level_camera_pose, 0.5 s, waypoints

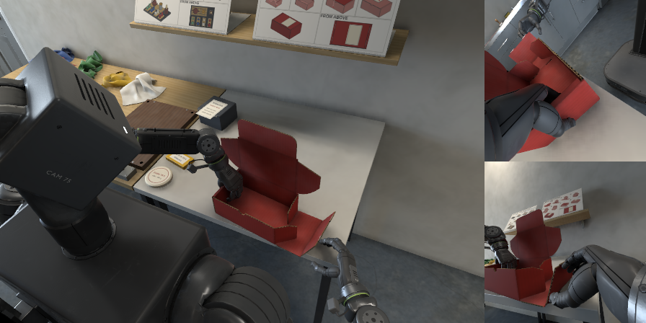R 139 753 443, -60 43 67, 48 -47 74, 46, tips 13 10 104, 17 68 105, 3 69 105, -10 70 102, -23 71 91. L -108 793 684, -16 98 13, -79 -20 58, 4, tips 15 -31 104, 21 -47 104, 4 -47 104, -11 -46 102, -23 -45 92. Base. Camera 817, -5 69 73, 100 8 0
R535688361440543567548453574046t500500500i500500500m500500500r500500500l500500500 L473698421484598513421480558004t500500500i500500500m500500500r500500500l500500500 B500500500

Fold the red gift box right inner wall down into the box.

R528676375442562553506439579047i500501500 L473700421482597513422478558000t502470484i496513494m500505498r500503499l500500499
